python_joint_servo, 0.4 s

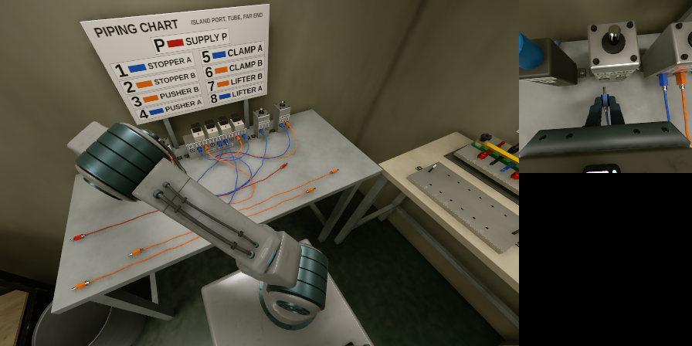R joints -49 46 -21 79 2 37 34, 643 355 61, 41 0 -91, 2 -100 1, 13. Torso joints 480. Base. Head -24 49. Camera -5 119 638, 60 -27 -76, -41 -91 0
arm.servo_j([-0.849, 0.804, -0.367, 1.381, 0.027, 0.637, 0.596])
arm.gripper.move(0.013)
torso.move(0.480)
base.move(0.000, 0.000, 0.000)
head.move(-0.421, 0.859)

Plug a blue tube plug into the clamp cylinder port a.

arm.servo_j([-0.829, 0.828, -0.363, 1.335, 0.032, 0.657, 0.592])
arm.gripper.move(0.000)
